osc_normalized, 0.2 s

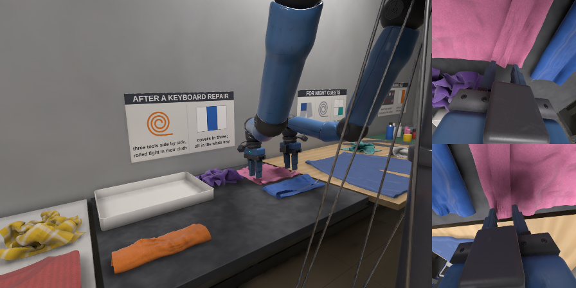R 506 -259 41, -8 0 -100, 100 -1 -8, 35. L 525 -48 40, -8 1 -100, -100 -1 8, 35. Base. Camera -250 604 388, 85 -49 -20, -51 -86 -4

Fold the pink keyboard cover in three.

[0.007, 0.026, 0.022, -0.001, -0.040, -0.005, -0.50, -0.015, -0.029, 0.022, -0.001, -0.038, 0.004, -0.50, 0.000, 0.000, 0.000]
